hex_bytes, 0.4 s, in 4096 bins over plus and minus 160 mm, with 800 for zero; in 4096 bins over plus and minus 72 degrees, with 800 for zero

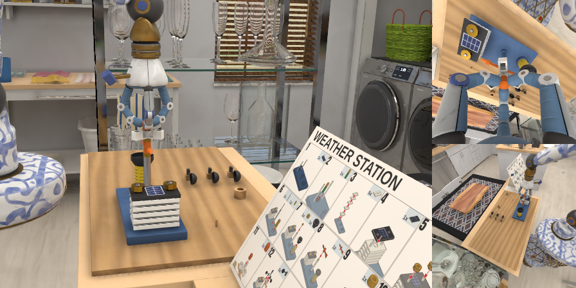R -140 246 1002, 0 100 1, -23 -1 97, 13, tips 0 -14 131, 13 7 131, -12 6 131. Base. Camera 1336, 1 27 96, 100 -3 0

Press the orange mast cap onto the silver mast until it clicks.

7FF7FC802800800800DD880077384A8C986A88673E86C878800800800
